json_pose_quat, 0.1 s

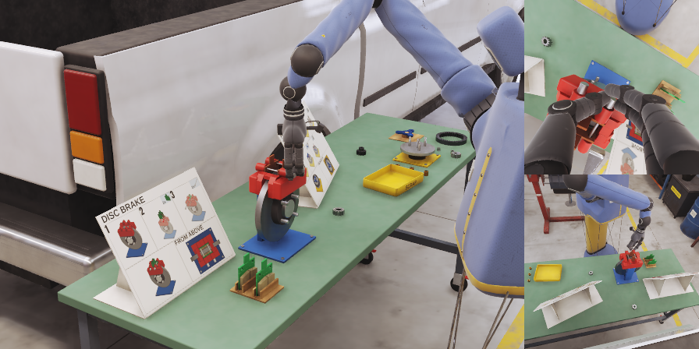R 630 -241 274, -5 -7 -100, 5 100 -7, 0, tips 0 -13 175, 15 -2 172, -15 14 178. Base. Camera 537 1844 1125, 9 -92 -38, -100 -9 0
{"arm": {"position": [0.630, -0.241, 0.274], "rotation": [0.022, -0.026, -0.999, 0.036], "gripper": 0.000, "thumb": [0.000, -0.013, 0.175], "index": [0.015, -0.002, 0.172], "middle": [-0.015, 0.014, 0.178]}, "base": [0.000, 0.000, 0.000]}

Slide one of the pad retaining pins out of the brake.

{"arm": {"position": [0.620, -0.237, 0.274], "rotation": [0.023, -0.027, -0.999, 0.036], "thumb": [0.000, 0.009, 0.164], "index": [0.015, -0.008, 0.169], "middle": [-0.015, -0.011, 0.167]}}
